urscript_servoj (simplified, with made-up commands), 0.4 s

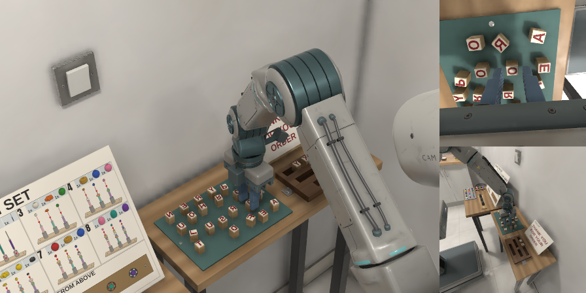R joints 10 47 -9 95 10 40 67, 586 -159 34, -1 0 -100, -100 2 1, 27. Torso joints 525. Base. Camera -171 533 1056, 59 -48 -64, -65 -76 -3
servoj([0.1794, 0.8158, -0.1591, 1.6504, 0.1770, 0.6968, 1.1647])
rq_move(193)
set_torso([0.525])
set_base([0.000, 0.000, 0.0000])

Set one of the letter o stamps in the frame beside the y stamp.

servoj([0.1877, 0.8289, -0.1510, 1.6541, 0.1850, 0.6737, 1.1554])
set_base([0.000, 0.000, 0.0003])
